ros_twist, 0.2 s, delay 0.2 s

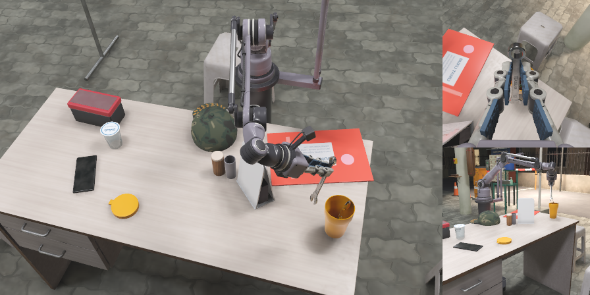R 499 309 297, -44 66 -61, 81 58 5, 12. Camera 1238 332 1228, -61 -25 -76, -29 95 -7

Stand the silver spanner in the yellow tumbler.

twist: {linear: {x: -0.017, y: 0.075, z: -0.024}, angular: {x: 0.18, y: 0.17, z: -0.03}}
gripper: {position: 0.006}
